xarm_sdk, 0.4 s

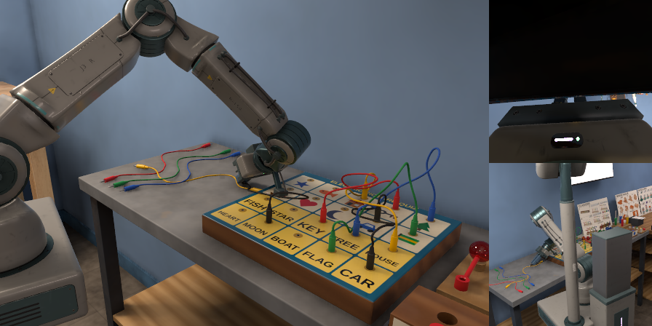R 583 57 840, 1 79 -61, -100 1 0, 10. Base. Camera 96 -759 1222, 48 81 -34, 86 -51 0
arm.set_servo_cartesian([583.0, 56.6, 839.8, -179.8, 52.5, -90.2])
arm.set_gripper_position(79)
base.move(0.0, 0.0, 0.0)

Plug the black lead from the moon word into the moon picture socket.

arm.set_servo_cartesian([602.2, 60.9, 842.8, -179.8, 52.5, -90.2])
arm.set_gripper_position(0)
